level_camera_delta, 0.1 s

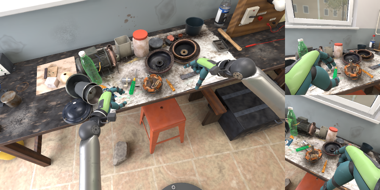R 192 568 489, -41 91 6, -32 -20 92, 72, tips 15 -12 123, 15 106 124, 6 44 74, -10 40 66, -22 39 59. L -121 601 406, 57 65 50, 29 41 -86, 33, tips 15 -23 124, 24 -71 125, 6 -71 125, -10 -40 66, -21 -39 59. Camera 779, -4 82 57, 100 5 0

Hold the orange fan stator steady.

R472513509502495485499t500500500i500500500m500500500r500500500l500500501 L519513517505512511503t500502500i500499500m500499500r500500500l500500500
